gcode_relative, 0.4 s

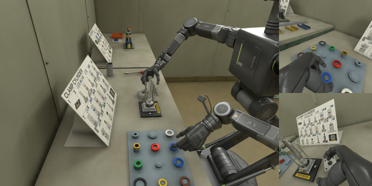R 511 -185 83, 0 85 -53, 100 0 0, 60, tips 15 9 124, 24 84 125, 6 84 125, -10 40 66, -22 39 59. L 468 259 47, 56 -38 -74, -56 -83 0, 31, tips 15 -15 124, 15 -79 126, 7 -43 74, -10 -41 66, -22 -39 59. Base. Camera 678 780 614, -8 -85 -53, -100 8 2

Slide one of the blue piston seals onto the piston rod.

T2 G91 G1 X0.6 Y-0.3 Z-2.9 A0.0 B0.0 C0.0 S31.6
